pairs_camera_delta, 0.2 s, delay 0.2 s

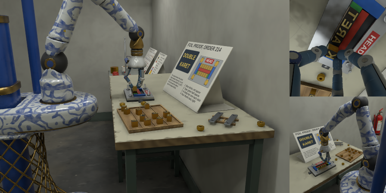R -36 -56 1321, 1 96 26, 99 -5 14, 14, tips 0 -30 146, 8 3 146, -7 3 146. Base. Camera 359, -2 -96 -26

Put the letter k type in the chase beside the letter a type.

position x=+1 y=+8 z=+1 rotation rx=+0.1 ry=+2.1 rz=-2.1 grip=-14 thumb thumb_x=+0 thumb_y=+8 thumb_z=-3 index index_x=-2 index_y=-5 index_z=-2 middle middle_x=+2 middle_y=-6 middle_z=-2 | base forward=+0 left=+0 turn_left=+0.0
